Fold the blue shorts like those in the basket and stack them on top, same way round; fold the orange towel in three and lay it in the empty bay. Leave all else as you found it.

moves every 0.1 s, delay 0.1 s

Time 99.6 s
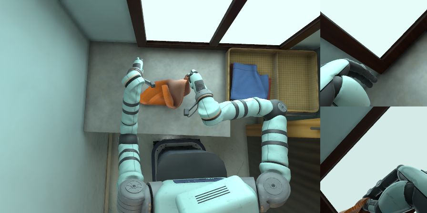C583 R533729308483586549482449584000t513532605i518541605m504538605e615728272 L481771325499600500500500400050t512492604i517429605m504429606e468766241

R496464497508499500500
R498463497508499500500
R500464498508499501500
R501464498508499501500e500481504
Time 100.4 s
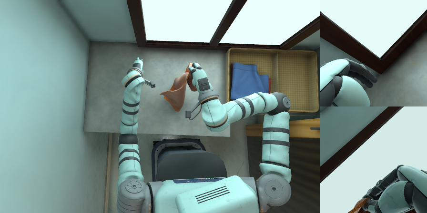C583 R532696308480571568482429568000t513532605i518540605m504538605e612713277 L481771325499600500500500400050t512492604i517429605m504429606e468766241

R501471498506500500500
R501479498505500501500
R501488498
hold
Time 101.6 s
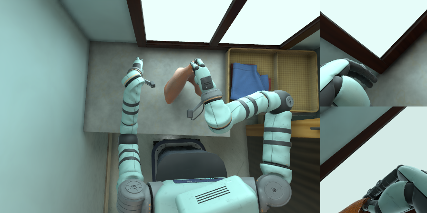C583 R532688308480567571482426564000t513532605i518540605m504538605e611708277 L481771325499600500500500400050t512492604i517429605m504429606e468766241

hold
hold
hold
hold
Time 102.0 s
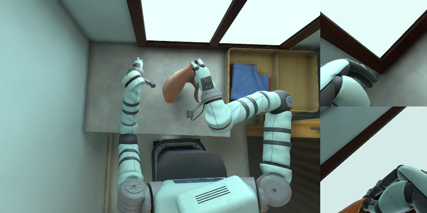C583 R532689308480567571482426564000t513532605i518540605m504538605e611709277 L481771325499600500500500400050t512492604i517429605m504429606e468766241

hold
hold
hold
hold
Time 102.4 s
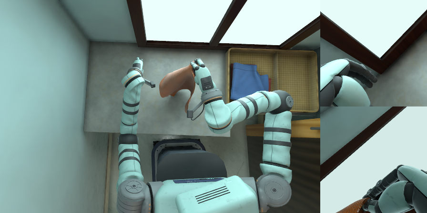C583 R532689308480567571482426564000t513532605i518540605m504538605e611709277 L481771325499600500500500400050t512492604i517429605m504429606e468766241

hold
hold
hold
hold
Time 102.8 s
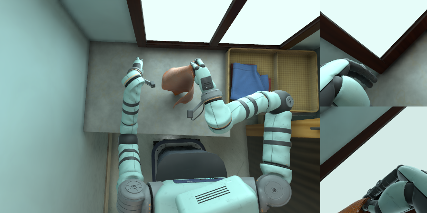C583 R532689308480567571482426564000t513532605i518540605m504538605e611709277 L481771325499600500500500400050t512492604i517429605m504429606e468766241

hold
hold
hold
hold
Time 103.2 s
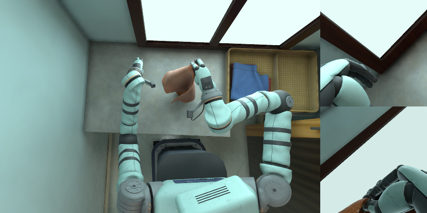C583 R532689308480567571482426564000t513532605i518540605m504538605e611709277 L481771325499600500500500400050t512492604i517429605m504429606e468766241

hold
hold
hold
hold
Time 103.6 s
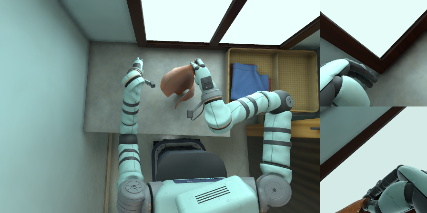C583 R532689308480567571482426564000t513532605i518540605m504538605e611709277 L481771325499600500500500400050t512492604i517429605m504429606e468766241

hold
hold
hold
hold
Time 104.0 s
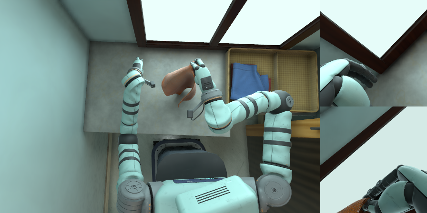C583 R532689308480567571482426564000t513532605i518540605m504538605e611709277 L481771325499600500500500400050t512492604i517429605m504429606e468766241

hold
hold
hold
hold
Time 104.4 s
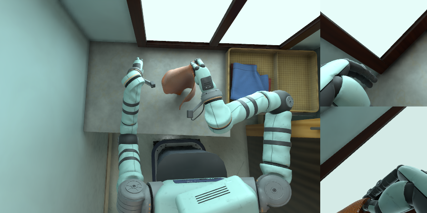C583 R532689308480567571482426564000t513532605i518540605m504538605e611709277 L481771325499600500500500400050t512492604i517429605m504429606e468766241

hold
hold
hold
hold
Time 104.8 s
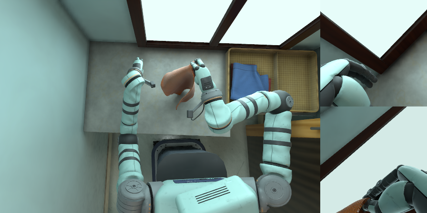C583 R532689308480567571482426564000t513532605i518540605m504538605e611709277 L481771325499600500500500400050t512492604i517429605m504429606e468766241

hold
hold
hold
hold
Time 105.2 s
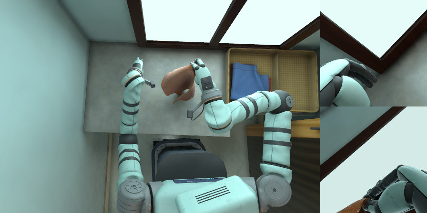C583 R532689308480567571482426564000t513532605i518540605m504538605e611709277 L481771325499600500500500400050t512492604i517429605m504429606e468766241

hold
hold
hold
hold
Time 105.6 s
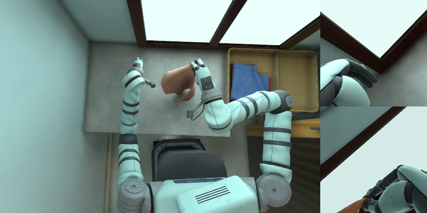C583 R532689308480567571482426564000t513532605i518540605m504538605e611709277 L481771325499600500500500400050t512492604i517429605m504429606e468766241

hold
hold
hold
hold
